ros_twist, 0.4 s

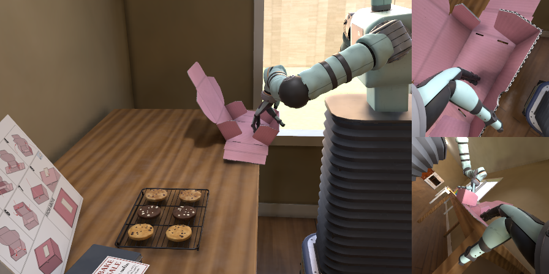R 372 -337 785, 25 67 -70, 25 66 71, 81, tips 13 -11 103, 18 88 105, 3 90 105. L 386 21 834, -37 12 -92, -88 28 39, 81, tips 13 15 101, 18 -89 104, 3 -86 106. Base. Camera 423 1488 1378, 13 -92 -37, -99 -12 -3

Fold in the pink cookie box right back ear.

right_twist: {linear: {x: 0.000, y: 0.000, z: 0.000}, angular: {x: 0.00, y: 0.00, z: 0.00}}
right_gripper: {position: 0.080}
right_thumb: {thumb_x: 0.000, thumb_y: 0.000, thumb_z: 0.000}
right_index: {index_x: 0.000, index_y: 0.000, index_z: 0.000}
right_middle: {middle_x: 0.000, middle_y: 0.000, middle_z: 0.000}
left_twist: {linear: {x: -0.001, y: 0.000, z: 0.000}, angular: {x: 0.00, y: 0.00, z: 0.00}}
left_gripper: {position: 0.070}
left_thumb: {thumb_x: 0.000, thumb_y: -0.007, thumb_z: 0.002}
left_index: {index_x: 0.000, index_y: 0.000, index_z: 0.000}
left_middle: {middle_x: 0.002, middle_y: -0.008, middle_z: -0.002}
cmd_vel: {linear: {x: 0.000, y: 0.000}, angular: {z: 0.000}}
